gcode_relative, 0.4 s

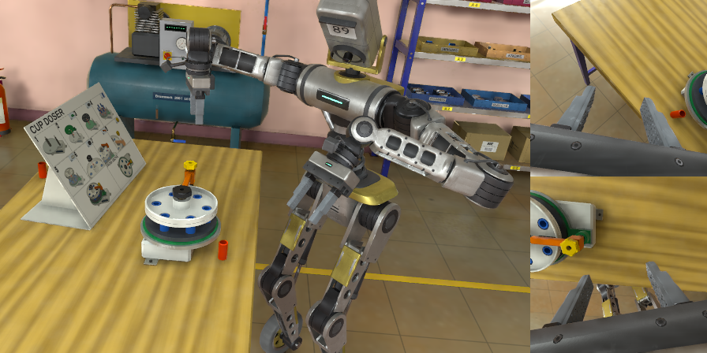R 401 -240 281, 0 1 -100, -43 -91 -1, 70. L 479 260 242, 67 -6 -74, -8 -100 0, 60. Base. Camera 1194 853 761, -63 -64 -44, -74 67 9

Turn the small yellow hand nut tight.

T1 G91 G1 X-0.5 Y0.0 Z0.6 A-0.2 B-0.1 C0.4 S70.3
